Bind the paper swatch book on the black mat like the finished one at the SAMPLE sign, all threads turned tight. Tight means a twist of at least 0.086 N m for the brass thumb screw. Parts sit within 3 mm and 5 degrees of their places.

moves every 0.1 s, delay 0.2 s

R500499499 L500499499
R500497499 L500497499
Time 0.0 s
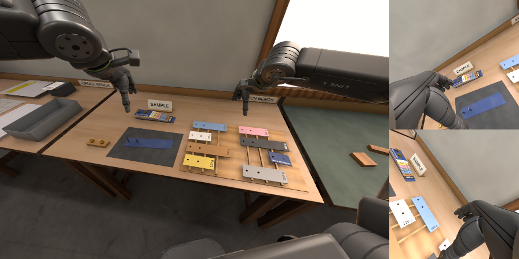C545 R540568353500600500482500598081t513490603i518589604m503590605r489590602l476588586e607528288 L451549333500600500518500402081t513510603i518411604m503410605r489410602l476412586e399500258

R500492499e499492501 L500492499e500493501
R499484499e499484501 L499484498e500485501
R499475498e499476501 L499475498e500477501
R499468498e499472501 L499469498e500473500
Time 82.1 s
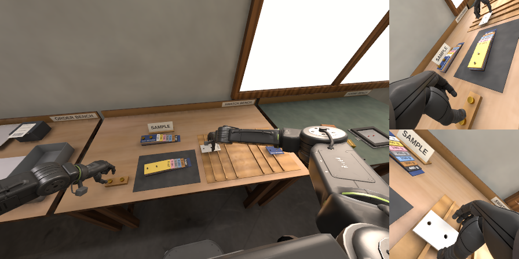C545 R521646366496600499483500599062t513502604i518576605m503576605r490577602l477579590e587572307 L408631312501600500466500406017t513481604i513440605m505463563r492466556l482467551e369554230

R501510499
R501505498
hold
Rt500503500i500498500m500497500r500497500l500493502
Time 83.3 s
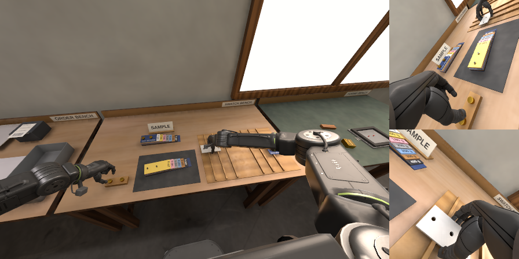C545 R521650366496600499483500599054t513505604i518571605m503571605r490569602l477568592e586574307 L408631312501600500466500406017t513481604i513440605m505463563r492466556l482467551e369554230

Ri500498500r500499500l500499500
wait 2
R500488499e501492502
R497477498e502487503
R486469493500499500500e498485506
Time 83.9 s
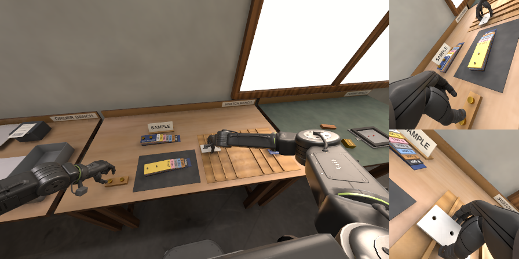C545 R521649366496600499483500599053t513506604i518571605m503571605r489570602l477568592e586574307 L408631312501600500466500406017t513481604i513440605m505463563r492466556l482467551e369554230

R472470486e490489509
R457479479500498500500
R446489475500498499500
R440498472500497499500
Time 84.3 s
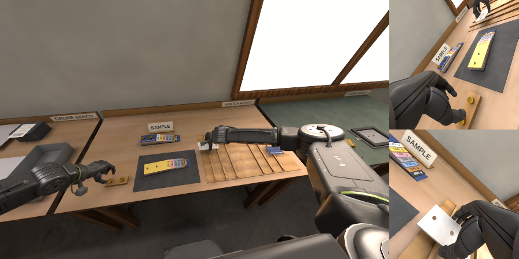C545 R513640363496600499482500598053t513506604i518571605m503571605r489570602l477568592e584570310 L408631312500600500466500406017t513481604i513440605m505463563r492466556l482467551e369554230

R438500471500497499500e454510515
R438500471500497500500e452509513
R439500471500497500500e450508511
R439500471500497500500e448511507
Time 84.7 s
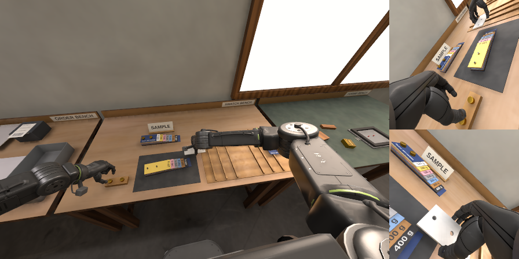C545 R493640353498600499479500598053t513506604i518571605m503571605r489570602l477568592e570573314 L408631312500600500466500406017t513481604i513440605m505463563r492466556l482467551e369554230

R439500471500497500500e446511504
R439501471500497500500e444510501
R440502471e443510497
R444503472500498500500e445509494
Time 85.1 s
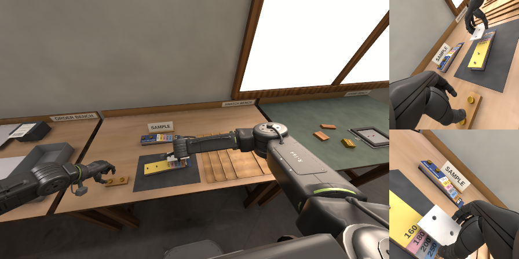C545 R474640345498600499476501597053t513506604i518571605m503571605r489570602l477568592e557576316 L408631312500600500466500406017t513481604i513440605m505463563r492466556l482467551e369554230

R449504475e450508491
R461505480
R472505486
R485503492
